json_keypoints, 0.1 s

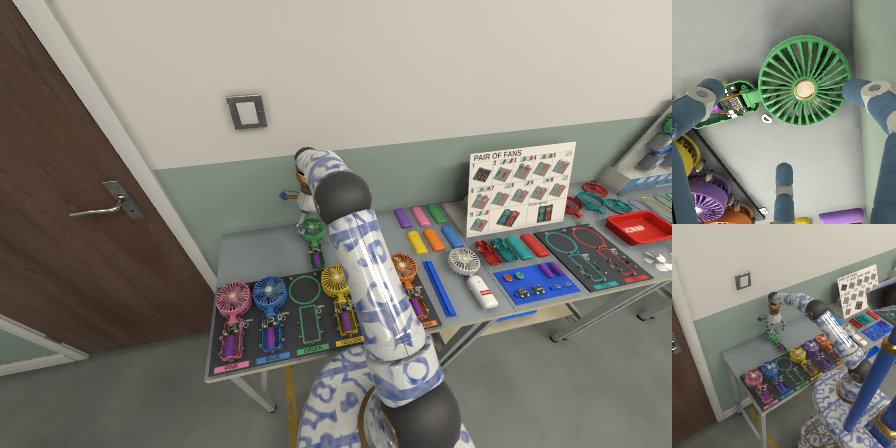R 660 81 83, 0 -1 -100, 67 -74 1, 106, tips 0 -61 147, 53 30 147, -52 31 147. Base. Camera 41 135 731, 67 -14 -73, -20 -98 0
{"arm": {"points": [659.7, 82.6, 203.4, 618.1, 128.0, 82.8, 702.3, 34.9, 84.0], "thumb": [0.0, -61.3, 146.9], "index": [52.6, 30.1, 147.0], "middle": [-52.2, 30.5, 146.6]}, "base": [0.0, 0.0, 0.000]}

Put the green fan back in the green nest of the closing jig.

{"arm": {"points": [663.5, 84.5, 202.7, 614.6, 123.3, 82.2, 713.4, 43.6, 83.3], "thumb": [0.0, -61.9, 146.8], "index": [53.5, 30.5, 146.9], "middle": [-52.8, 31.1, 146.5]}, "base": [0.0, 0.1, 0.000]}
